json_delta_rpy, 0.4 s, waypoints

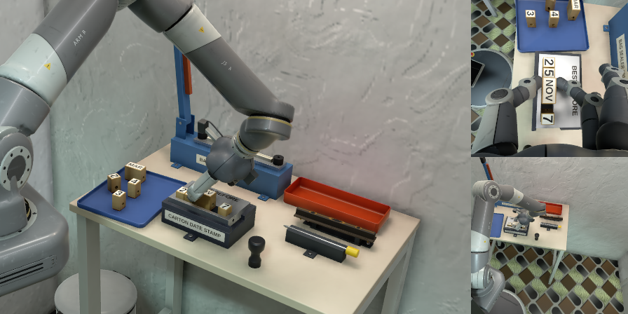R 571 99 104, -12 57 -81, 95 31 8, 21, tips 0 -24 175, 30 95 177, 0 20 177, -30 95 176. Base. Camera -291 -956 903, 59 66 -46, 76 -64 7

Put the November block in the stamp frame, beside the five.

{"arm": {"position": {"x": -1.0, "y": 1.1, "z": -8.1}, "grip": 0.04, "thumb": {"thumb_x": 0.0, "thumb_y": 5.7, "thumb_z": -2.2}, "index": {"index_x": 0.0, "index_y": -0.1, "index_z": 0.1}, "middle": {"middle_x": 0.0, "middle_y": -9.9, "middle_z": -3.3}, "ring": {"ring_x": 0.0, "ring_y": -0.1, "ring_z": 0.1}}}
